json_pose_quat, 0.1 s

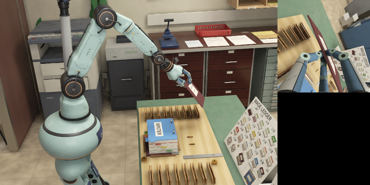R 599 139 287, 66 16 -73, 48 -84 25, 0, tips 0 -5 145, 9 7 146, -6 3 146. Base. Camera 309 -1528 1058, 1 90 -44, 100 -4 -5
{"arm": {"position": [0.599, 0.139, 0.287], "rotation": [0.026, 0.886, 0.282, 0.366], "gripper": 0.000, "thumb": [0.000, -0.005, 0.145], "index": [0.009, 0.007, 0.146], "middle": [-0.006, 0.003, 0.146]}, "base": [0.000, 0.000, 0.000]}

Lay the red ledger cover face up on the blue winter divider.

{"arm": {"position": [0.573, 0.114, 0.268], "rotation": [0.048, 0.848, 0.300, 0.434], "gripper": 0.023, "thumb": [0.000, 0.015, 0.132], "index": [-0.019, -0.011, 0.124], "middle": [0.021, -0.011, 0.124]}}
